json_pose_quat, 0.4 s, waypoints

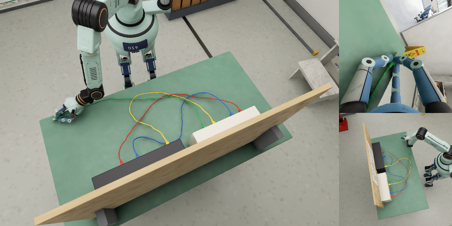R 441 -449 21, 18 -86 -47, -80 -41 44, 7, tips 0 -15 147, 4 2 145, -12 9 147. Base. Camera 972 -43 1018, -40 13 -91, 22 97 4
{"arm": {"position": [0.441, -0.449, 0.021], "rotation": [0.417, 0.782, -0.350, 0.302], "gripper": 0.007, "thumb": [0.000, -0.015, 0.147], "index": [0.004, 0.002, 0.145], "middle": [-0.012, 0.009, 0.147]}, "base": [0.000, 0.000, 0.000]}

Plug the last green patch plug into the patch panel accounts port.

{"arm": {"position": [0.441, -0.449, 0.041], "gripper": 0.000, "thumb": [0.000, -0.011, 0.145], "index": [0.003, 0.002, 0.145], "middle": [-0.007, 0.004, 0.144]}}
